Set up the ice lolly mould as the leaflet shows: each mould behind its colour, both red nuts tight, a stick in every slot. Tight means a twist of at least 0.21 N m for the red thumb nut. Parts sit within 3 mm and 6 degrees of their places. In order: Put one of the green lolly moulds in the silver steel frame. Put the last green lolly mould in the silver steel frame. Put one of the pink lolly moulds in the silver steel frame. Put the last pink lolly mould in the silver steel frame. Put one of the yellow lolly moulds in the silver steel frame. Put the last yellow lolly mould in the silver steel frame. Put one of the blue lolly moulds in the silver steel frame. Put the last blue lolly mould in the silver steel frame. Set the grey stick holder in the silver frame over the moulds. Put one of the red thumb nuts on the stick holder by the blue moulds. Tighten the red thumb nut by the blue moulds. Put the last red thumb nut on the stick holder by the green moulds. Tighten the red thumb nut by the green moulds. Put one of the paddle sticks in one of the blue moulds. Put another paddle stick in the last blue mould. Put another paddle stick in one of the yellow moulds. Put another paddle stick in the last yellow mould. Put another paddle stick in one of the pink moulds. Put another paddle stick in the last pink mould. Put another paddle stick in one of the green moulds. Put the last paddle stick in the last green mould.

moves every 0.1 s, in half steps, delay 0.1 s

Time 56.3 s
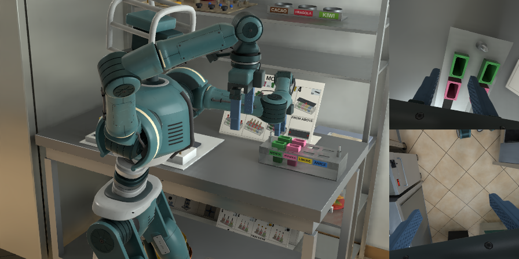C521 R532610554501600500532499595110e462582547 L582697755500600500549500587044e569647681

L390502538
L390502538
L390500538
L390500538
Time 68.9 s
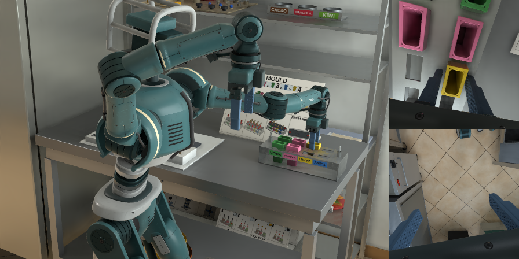C521 R532610554501600500532499595110e462583547 L623712755500600501549500587042e573650699

hold
hold
L500484500
L497464501
L481438502
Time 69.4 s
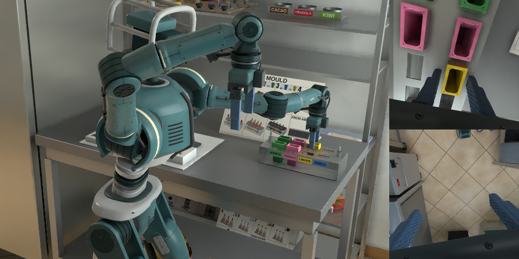C521 R532610554501600500532499595110e462583547 L623710755500600501549499587042e573650699

L460426504500500500505
L428442508
L402472511500500500497
L388494512499500502500
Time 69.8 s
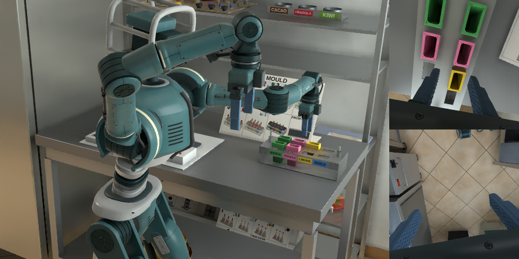C521 R532610554501600500532499595110e463583547 L612698756500600501549499587047e572643693

L385500513
L385502513
L385502513
L384502515
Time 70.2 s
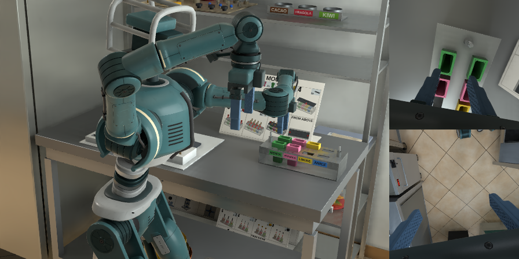C521 R532610554501600500532499595110e463583547 L588697759500600500549500587044e571643686

L386502516
L386502516
L387502514
L385502513
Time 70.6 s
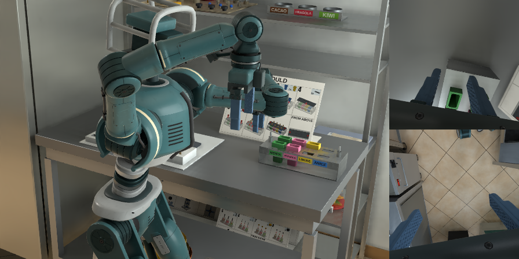C521 R532610554501600500532499595110e463583547 L564697762500600500549500587044e571643686

L385502513e508510542
L386502516
L386500516
L387500514
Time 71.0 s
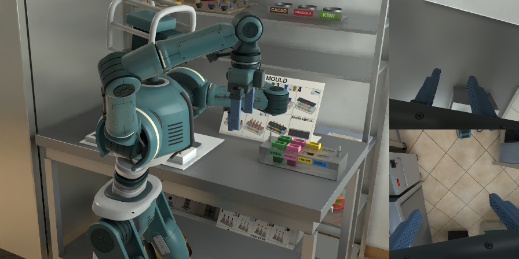C521 R532610554501600500532499595110e462582547 L540697765499600500549500587044e572644695

L387500514
L387502514
L387502514502500501500
L387500514
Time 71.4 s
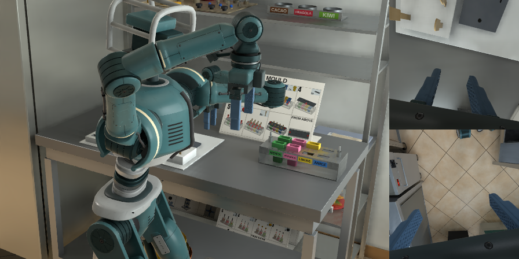C521 R532610554501600501532499595110e462583547 L517697767499600500549500587044e573644714

L385500513
L385500513e449506626
L387500514
L386500516
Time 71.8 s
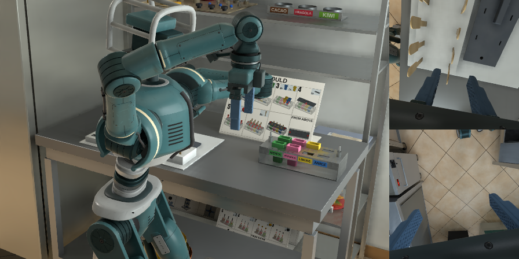C521 R532610554501600501532499595110e462583547 L493697770499600500549500587044e565644740

L387500514
L387500514
L385500513
L385502513
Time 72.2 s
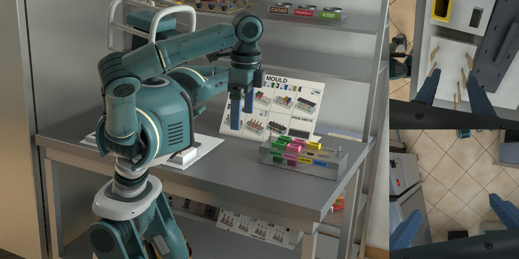C521 R532610554501600501532499595110e462583547 L469697773499600500549500587044e547643763

L391502511
L409508512
L428516508
L459522506
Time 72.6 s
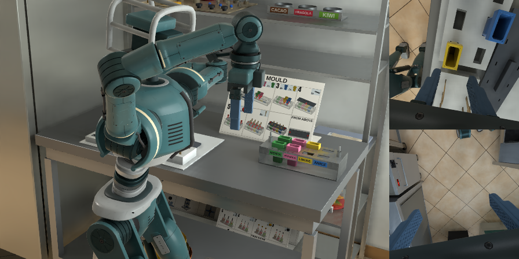C521 R532610554501600501532499595110e462583547 L448698776499600500549501587044e525642777

L483522503
L496514503
L500506500
hold
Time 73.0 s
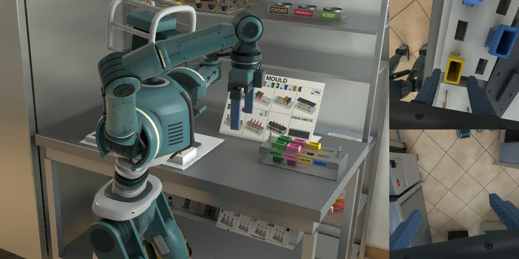C521 R532610554501600500532499595110e462583547 L444702776499600500549501587044e519642779

hold
L502510501
L503524499
L501536498
L501540498
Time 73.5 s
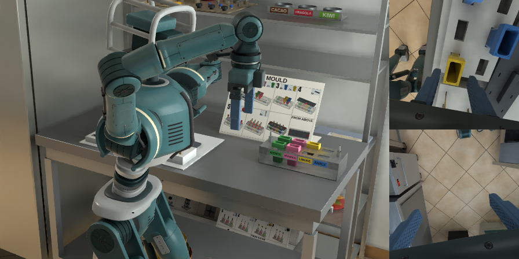C521 R532610554501600500532499595110e462582547 L444704776499600500549500587044e520642779

L500534500
L500522500
L500510500
hold
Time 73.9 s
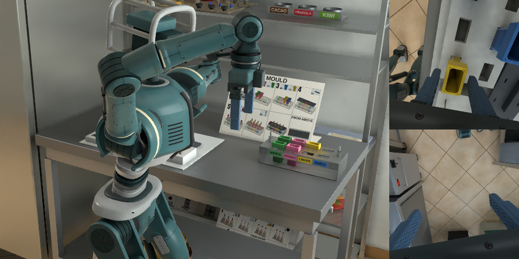C521 R532610554501600500532499595110e462582547 L444711776499600500549501587044e519643779

hold
L500500500500500500479
hold
hold
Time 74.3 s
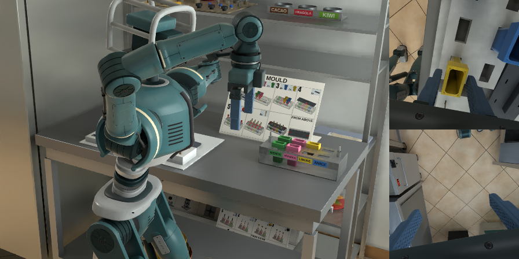C521 R532610554501600500532499595110e462582547 L444712776499600500549501587035e519643779

hold
hold
hold
L500484500
L500464500
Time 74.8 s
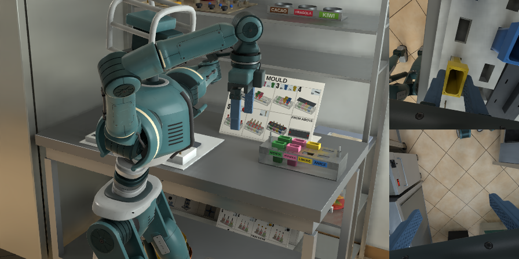C521 R532610554501600500532499595110e462582547 L444711776499600500549500587029e519643779

L500434500
L502410501
L510396498
L522398496
